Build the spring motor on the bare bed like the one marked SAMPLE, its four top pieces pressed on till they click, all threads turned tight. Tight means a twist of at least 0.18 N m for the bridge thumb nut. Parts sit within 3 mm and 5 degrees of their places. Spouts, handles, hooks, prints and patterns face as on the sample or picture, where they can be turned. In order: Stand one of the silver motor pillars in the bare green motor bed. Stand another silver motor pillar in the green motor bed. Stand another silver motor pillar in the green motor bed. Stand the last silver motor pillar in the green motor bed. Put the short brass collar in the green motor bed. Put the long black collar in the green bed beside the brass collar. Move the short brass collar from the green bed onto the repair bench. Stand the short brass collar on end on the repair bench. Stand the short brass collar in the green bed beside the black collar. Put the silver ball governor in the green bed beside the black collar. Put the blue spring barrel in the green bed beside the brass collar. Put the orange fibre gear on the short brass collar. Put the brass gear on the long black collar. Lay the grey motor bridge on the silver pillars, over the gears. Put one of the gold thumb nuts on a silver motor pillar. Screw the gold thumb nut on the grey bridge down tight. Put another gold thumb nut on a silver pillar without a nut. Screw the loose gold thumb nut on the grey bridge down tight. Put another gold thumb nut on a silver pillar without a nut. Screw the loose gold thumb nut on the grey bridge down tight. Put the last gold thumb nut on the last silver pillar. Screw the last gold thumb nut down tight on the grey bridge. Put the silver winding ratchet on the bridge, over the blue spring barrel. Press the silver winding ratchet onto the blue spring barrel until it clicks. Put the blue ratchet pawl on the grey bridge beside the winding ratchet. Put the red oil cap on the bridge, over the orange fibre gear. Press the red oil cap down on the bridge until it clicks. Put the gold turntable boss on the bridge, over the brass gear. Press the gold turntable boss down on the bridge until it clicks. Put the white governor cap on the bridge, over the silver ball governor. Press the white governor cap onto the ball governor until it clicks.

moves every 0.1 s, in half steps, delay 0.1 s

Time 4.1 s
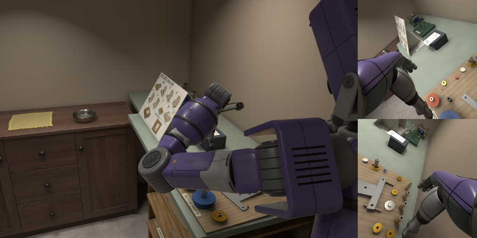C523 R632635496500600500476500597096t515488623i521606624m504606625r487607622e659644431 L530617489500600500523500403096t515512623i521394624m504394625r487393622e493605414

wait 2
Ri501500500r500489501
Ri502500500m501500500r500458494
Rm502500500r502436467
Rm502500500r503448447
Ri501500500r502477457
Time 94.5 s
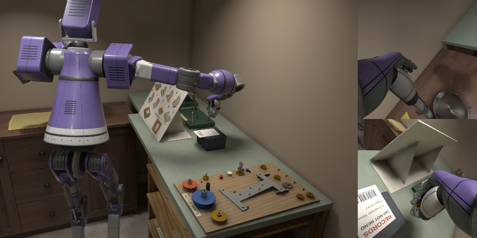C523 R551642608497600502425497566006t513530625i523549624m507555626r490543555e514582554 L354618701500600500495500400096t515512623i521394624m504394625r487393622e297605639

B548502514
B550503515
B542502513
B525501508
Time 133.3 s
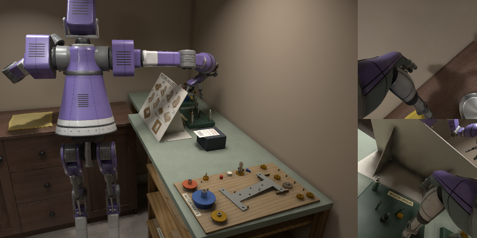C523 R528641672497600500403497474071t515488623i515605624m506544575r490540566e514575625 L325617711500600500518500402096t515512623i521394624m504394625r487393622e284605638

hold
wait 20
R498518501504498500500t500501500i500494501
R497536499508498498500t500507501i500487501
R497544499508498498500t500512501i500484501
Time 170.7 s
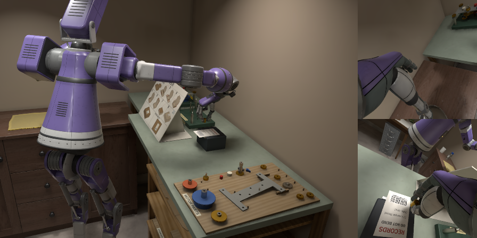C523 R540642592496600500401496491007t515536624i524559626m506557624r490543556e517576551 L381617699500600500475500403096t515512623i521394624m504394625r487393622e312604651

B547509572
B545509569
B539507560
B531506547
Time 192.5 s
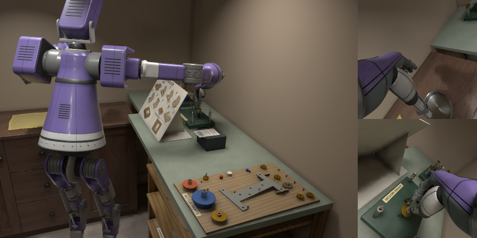C523 R537642655498600506447494585006t515537624i524560625m505557625r490543556e519579571 L366617691500600500486500401096t515512623i521394624m504394625r487393622e304604635

R499500503
R496500500t500509497i499494498
R496500498
R499504498
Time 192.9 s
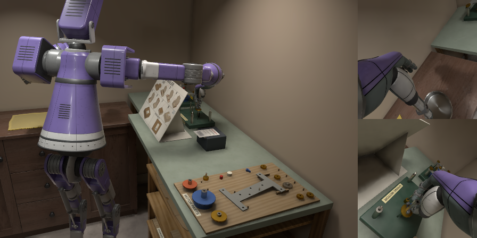C523 R537642655498600506447494585006t515537624i524560625m505557625r490543556e519579572 L366617691500600500486500401096t515512623i521394624m504394625r487393622e304604635

R501508497502500499500
R502510499
R500500500
R498500501498500501500
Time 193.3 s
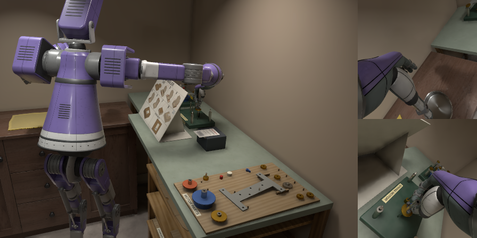C523 R537642655498600507447493585006t515537624i524559625m505557625r490543556e519579571 L366617691500600500486500401096t515512623i521394624m504394625r487393622e304604635

hold
hold
R500500500
hold
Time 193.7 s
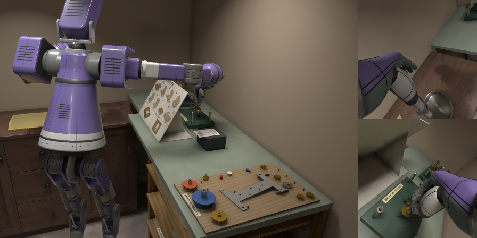C523 R537642655498600506447493585006t515537624i524559625m505557625r490543556e519579571 L366617691500600500486500401096t515512623i521394624m504394625r487393622e304604635

hold
R500500500
R501500497
hold
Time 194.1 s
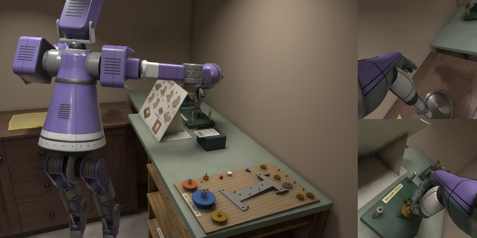C523 R537642655498600506447494585006t515537624i524559625m505557625r490543556e519579571 L366617691500600500486500401096t515512623i521394624m504394625r487393622e304604635

hold
hold
R501500502
R499500503
R498500501
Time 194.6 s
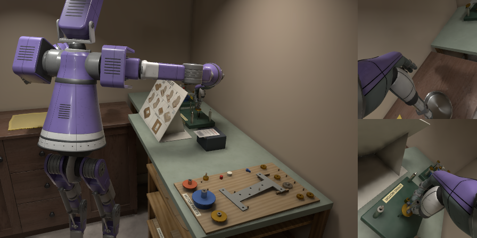C523 R537642655498600506447493585006t515537624i524559625m505557625r490543556e519579571 L366617691500600500486500401096t515512623i521394624m504394625r487393622e304604635

R497500499
hold
R499498498m501496499
R501498497
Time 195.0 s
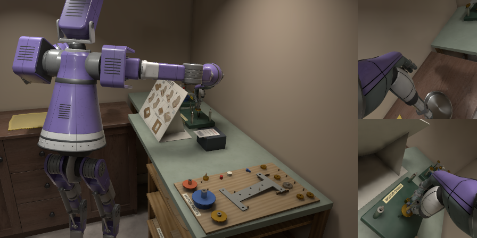C523 R537642655498600506447494585006t515537624i524559625m505557625r490543556e519579571 L366617691500600500486500401096t515512623i521394624m504394625r487393622e304604635

R502500499
R503500501
hold
R500500504m499494497
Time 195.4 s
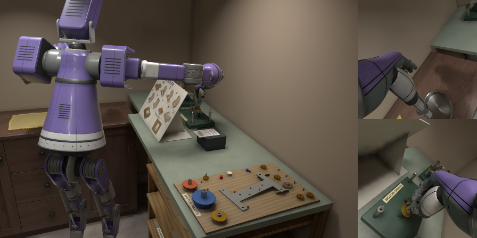C523 R537642655498600506447493585006t515537624i524559625m507558625r490543556e519579571 L366617691500600500486500401096t515512623i521394624m504394625r487393622e304604635

hold
R497500502
R496500498
R498500497
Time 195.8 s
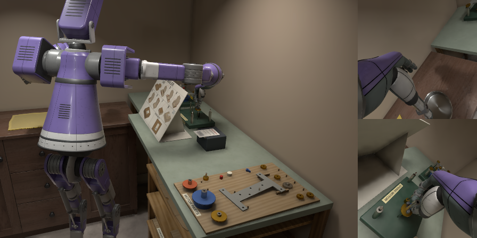C523 R537642655498600506447493585006t515537624i524559625m506557625r490543556e519579571 L366617691500600500486500401096t515512623i521394624m504394625r487393622e304604635

R501502497
R503506498502500503500
R504510500501500506500m500495498
hold
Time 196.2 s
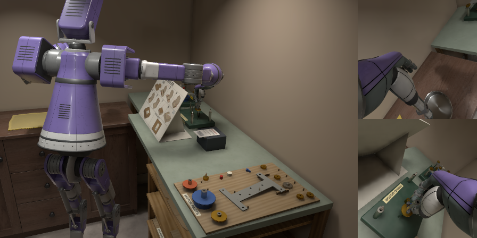C523 R537642655497600507447493585006t515537624i524559625m506557625r490543556e519579571 L366617691500600500486500401096t515512623i521394624m504394625r487393622e304604635

R500500500500500500500
R499500498498500497500
hold
hold
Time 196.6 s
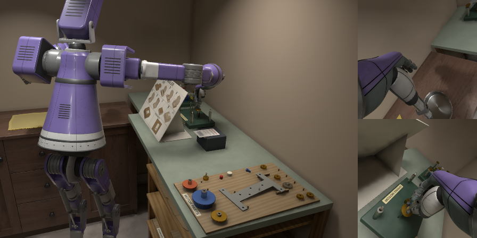C523 R537642655496600508448491585006t515537624i524559625m506557625r490543556e519580571 L366618691500600500486500401096t515512623i521394624m504394625r487393622e304604635

hold
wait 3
R500500500
R500498500
hold
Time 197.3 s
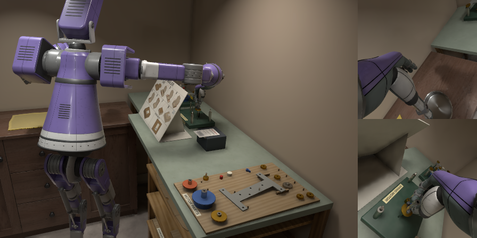C523 R537642655497600507448493585006t515537624i524559625m506557625r490543556e519579571 L366617691500600500486500401096t515512623i521394624m504394625r487393622e304604635

R500504500
R500508500
R500510500
R500510500
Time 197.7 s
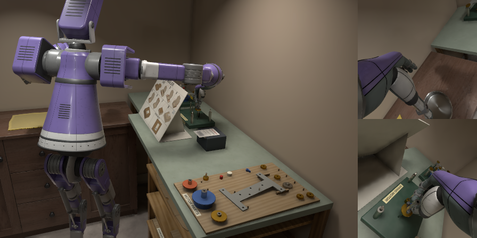C523 R537642655497600507448492585006t515537624i524559625m506557625r490543556e519580571 L366617691500600500486500401096t515512623i521394624m504394625r487393622e304604635

R500500500
hold
hold
L500498500
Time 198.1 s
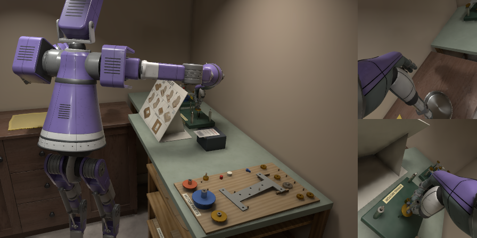C523 R537642655497600507448493585006t515537624i524559625m506557625r490543556e519580571 L366618691500600500486500401096t515512623i521394624m504394625r487393622e304604635

hold
hold
R502502499
R503502498
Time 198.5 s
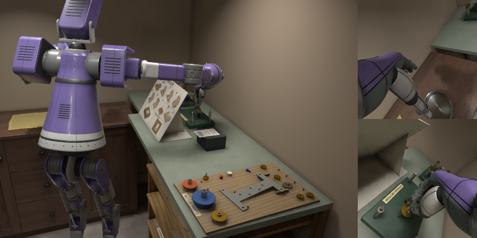C523 R537642655497600507448493585006t515537624i524559625m506557625r490543556e519580571 L366617691500600500486500401096t515512623i521394624m504394625r487393622e304604635

hold
R503502501
R500504504
R499502506
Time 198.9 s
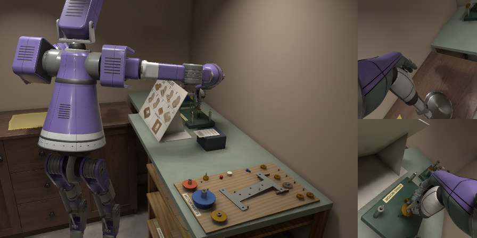C523 R537642655497600507448492585006t515537624i524559625m506557625r490543556e519580571 L366617691500600500486500401096t515512623i521394624m504394625r487393622e304604635

R497502502
R494502499
R498502497
R500502496
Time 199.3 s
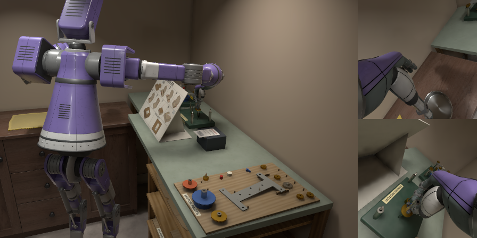C523 R536642655497600507447493585006t515537624i524559625m506557625r490543556e519580571 L366617691500600500486500401096t515512623i521394624m504394625r487393622e304604635

R502502499
hold
R501502502
hold
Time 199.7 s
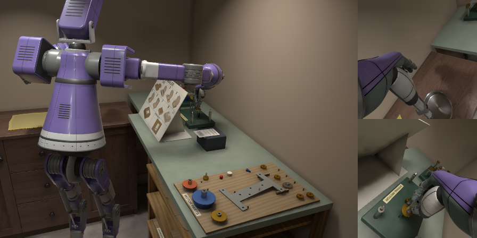C523 R537642654497600507448493585006t515537624i524559625m506557625r490543556e519580571 L366617691500600500486500401096t515512623i521394624m504394625r487393622e304604635

hold
R501504502
R501508502499498498500
R500510500
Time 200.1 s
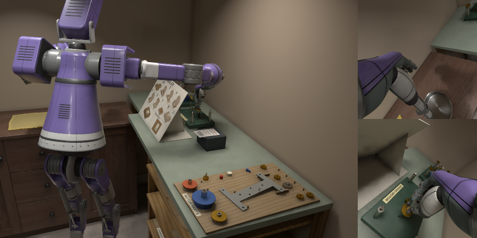C523 R537642655497600507448492585006t515537624i524559625m506557625r490543556e519580571 L366617691500600500486500401096t515512623i521394624m504394625r487393622e304604635

Rt500508498i499494498m500496499
R502500499
hold
hold
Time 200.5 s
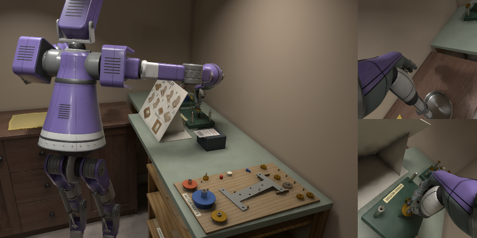C523 R537642654497600506447493584006t515536624i524558625m506557625r490543556e519580571 L366617691500600500486500401096t515512623i521394624m504394625r487393622e304604635

hold
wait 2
Rt501514495i498492497m500494497
R500504500t502520493i497489496m500491496
R500506500
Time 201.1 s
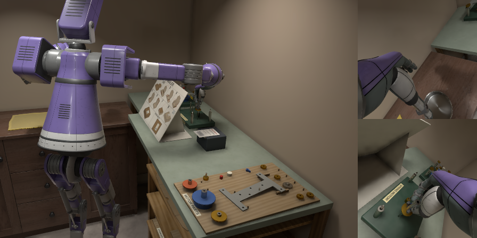C523 R537642655497600506447493584005t515537624i524558625m506557625r490543556e519580571 L366617691500600500486500401096t515512623i521394624m504394625r487393622e304604635

R500506500t502520493m500491496
hold
hold
hold
R503502501
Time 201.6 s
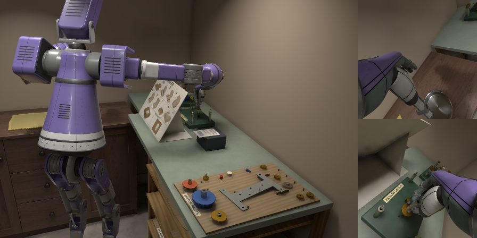C523 R537642655497600507447493584005t515537624i524559625m506557625r490543556e519580571 L366617691500600500486500401096t515512623i521394624m504394625r487393622e304604635

R502502499
R499502498
R499500498
R497500499
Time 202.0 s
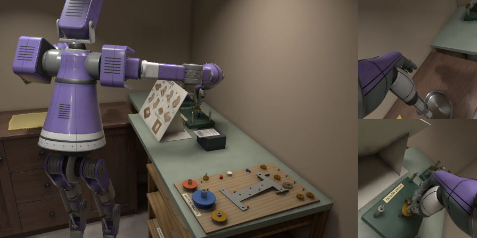C523 R537642654497600506447493584005t515537624i524559625m506557625r490543556e519580571 L366617691500600500486500401096t515512623i521394624m504394625r487393622e304604635

R499498503
R500500504
R500502504
R499504503
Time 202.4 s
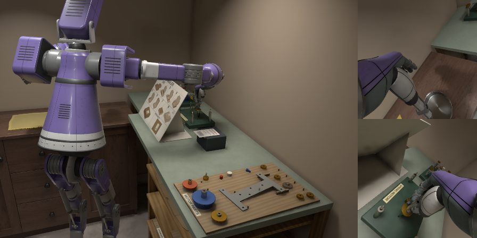C523 R537642655498600506447493584005t515537624i524559625m506557625r490543556e519580571 L366617691500600500486500401096t515512623i521394624m504394625r487393622e304604635

R498506501
R500508500
hold
R501506497
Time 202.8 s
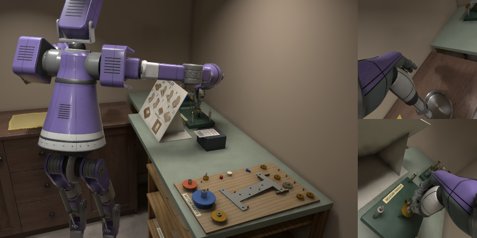C523 R537642655497600507447493584005t515537624i524559625m506557625r490543556e519580571 L366617691500600500486500401096t515512623i521394624m504394625r487393622e304604635

R503504498
R504502500
hold
R504500500
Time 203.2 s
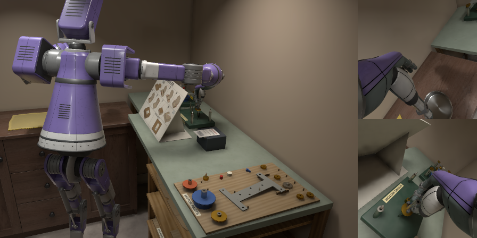C523 R537642655497600506447493584005t515537624i524559625m506557625r490543556e519580571 L366617691500600500486500401096t515512623i521394624m504394625r487393622e304604635

R503502498
R501502497
R500498496
R499498498
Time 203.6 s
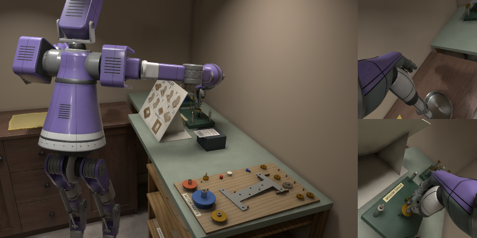C523 R537642654497600506447493584005t515537624i524559625m506557625r490543556e519580571 L366617691500600500486500401096t515512623i521394624m504394625r487393622e304604635

R499502503
R499508503
R501508502
R500508500
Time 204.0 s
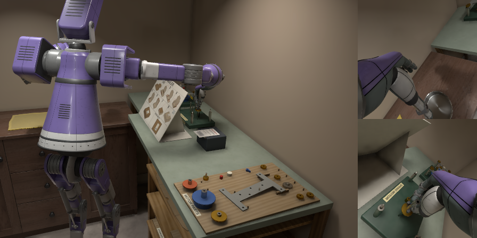C523 R537643655498600506447493584005t515537624i524559625m506557625r490543556e519580571 L366617691500600500486500401096t515512623i521394624m504394625r487393622e304604635

R498510501
R500512500
R500512500
R500512500
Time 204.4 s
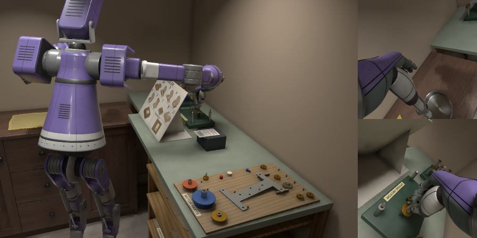C523 R537645655497600506447493584005t515537624i524559625m506557625r490543556e519581572 L366617691500600500486500401096t515512623i521394624m504394625r487393622e304604635

R498512501
R498512501
R500512500
R501512502
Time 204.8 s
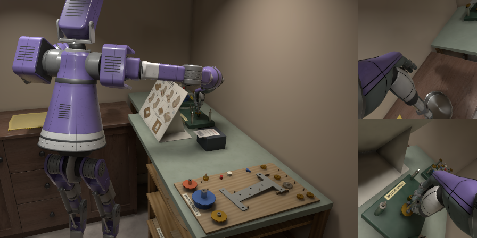C523 R537648655498600506447493584005t515537624i524559625m506557625r490543556e519581572 L366617691500600500486500401096t515512623i521394624m504394625r487393622e304604635

R499512503
R498512501
R500512500
R500512500
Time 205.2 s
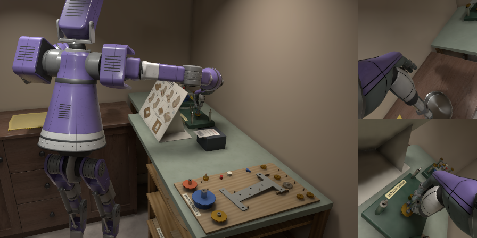C523 R537650655497600506447493584005t515537624i524559625m506557625r490543556e518582573 L366617691500600500486500401096t515512623i521394624m504394625r487393622e304604635

R499512503498500501500
R499512503
R498512501
R498512501
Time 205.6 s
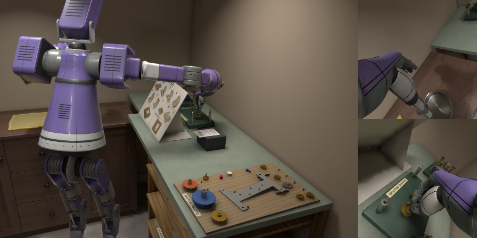C523 R537653655497600505447494584005t515537624i524559625m506557625r490543556e518584575 L366617691500600500486500401096t515512623i521394624m504394625r487393622e304604635

R498512501
R499512503
R499510503
R500510500
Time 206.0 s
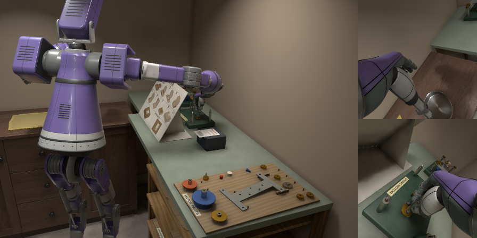C523 R537655655497600505447494584005t515537624i524558625m506556625r490543556e518585575 L366617691500600500486500401096t515512623i521394624m504394625r487393622e304604635

R500508500
R498508501498500501500
R498508501
R498510501
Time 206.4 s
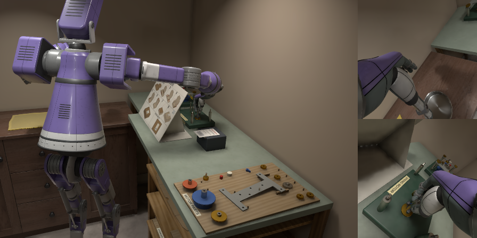C523 R537657655497600505447494584005t515537624i524558625m506556625r490543556e517585576 L366617691500600500486500401096t515512623i521394624m504394625r487393622e304604635

R500512500
R500510500
R498512501
R500514500497498499500
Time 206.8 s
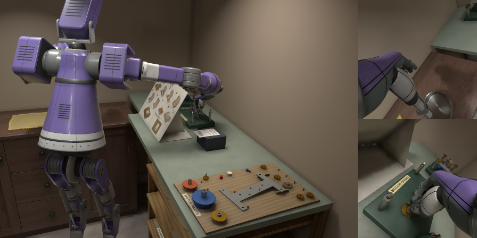C523 R537658655497600505447494585005t515537624i524558625m506556625r490543556e517586577 L366617691500600500486500401096t515512623i521394624m504394625r487393622e304604635

hold
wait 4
R501510497
R501508497
hold
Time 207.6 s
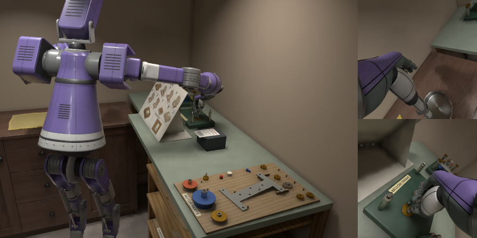C523 R537658655497600504446495584005t515537624i523558625m506556625r490543556e517586578 L366617691500600500486500401096t515512623i521394624m504394625r487393622e304604635

hold
R501506497
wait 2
R502508499
hold
R500500500500500500500
hold
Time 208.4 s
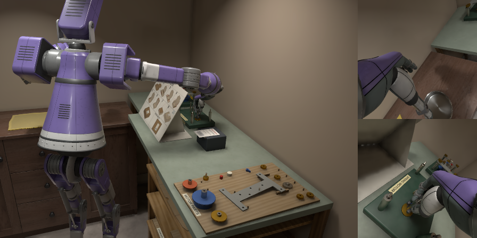C523 R537658655497600504446495584005t515537624i523558625m506556625r490543556e517586578 L366617691500600500486500401096t515512623i521394624m504394625r487393622e304604635

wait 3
Rt501512496i499494498m500495498
Rt500501500i500499500m500499500
Rt500499500i500501500m500501500
Rt500499500i500502500m500502500
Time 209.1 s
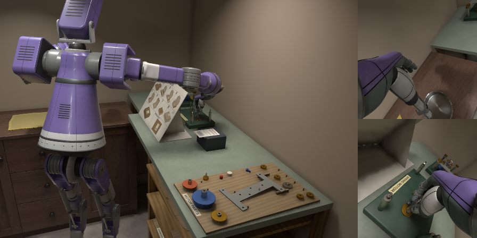C523 R537658655497600504446495584006t515536625i524558625m506556625r490543556e517586577 L366617691500600500486500401096t515512623i521394624m504394625r487393622e304604635

Rt500498500i500502500m500502500
Rt500498500i500503500m500503500
Rt500494500i500506500m500506500r500499503
Rm500506500r500499505
